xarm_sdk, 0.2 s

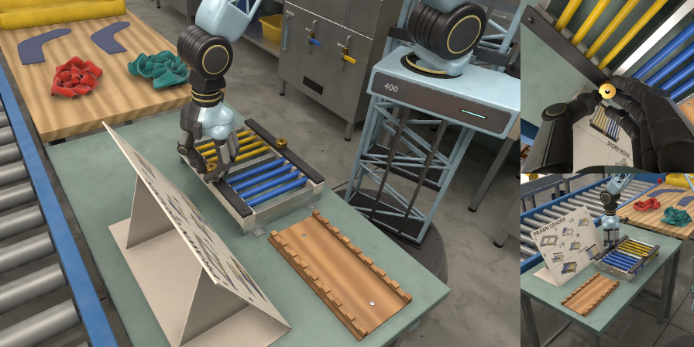R 617 -299 856, 0 0 -100, -37 93 0, 15, tips 0 -20 175, 30 14 178, 0 18 178, -30 6 174. Base. Camera 1130 180 1415, -65 -42 -63, -58 81 5
arm.set_servo_cartesian([617.0, -299.4, 856.2, 179.9, -0.1, -158.3])
arm.set_gripper_position(85)
arm.move_thumb(0.0, -20.5, 174.8)
arm.move_index(30.3, 14.2, 177.9)
arm.move_middle(0.0, 18.0, 178.0)
arm.move_ring(-30.3, 6.4, 174.0)
base.move(0.0, 0.0, 0.0)

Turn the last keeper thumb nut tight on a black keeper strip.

arm.set_servo_cartesian([616.9, -304.4, 857.0, 179.9, -0.1, -182.9])
arm.set_gripper_position(2)
arm.move_thumb(0.0, -1.5, 166.8)
arm.move_index(30.3, 0.8, 172.9)
arm.move_middle(0.0, 4.4, 173.3)
arm.move_ring(-30.3, 4.9, 174.0)
